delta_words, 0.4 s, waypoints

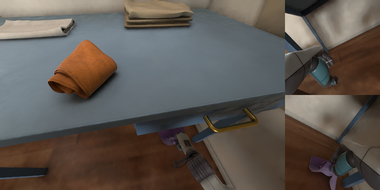R 248 740 153, 1 99 15, 7 -15 99, 3, tips 25 49 151, 30 74 155, 6 72 154. L -541 601 -144, 6 98 19, 26 17 -95, 46, tips 21 -25 153, 30 -91 155, 6 -91 155. Base. Head 0 52. Camera 943, 0 79 61, 100 0 0

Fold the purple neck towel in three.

R right 8 down 4 near 53 tipaway 1 ccw 3 close 3t499512496i500487496m500496498 L right 0 open 1t500499500 B500500500 E501500
